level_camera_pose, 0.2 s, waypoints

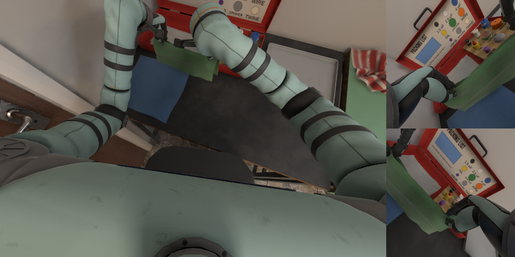R 53 408 372, 0 100 -1, 34 1 94, 1, tips 11 39 101, 19 48 106, 4 55 105. L -114 406 446, 0 100 -1, -34 -1 -94, 0, tips 11 -39 102, 18 -46 106, 3 -54 104. Base. Head 8 66. Camera 548, -2 95 30, 100 2 0
R513602343500600499534501594001t500500500i500500500m500500500 L472602361500600499466499406000t500500500i500500500m500500500 B500500500 E500500

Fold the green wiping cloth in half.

R513602343500600499534501594000t506522487i497477488m500489496 L471602361t506474485i498524487m500508497 B538532502
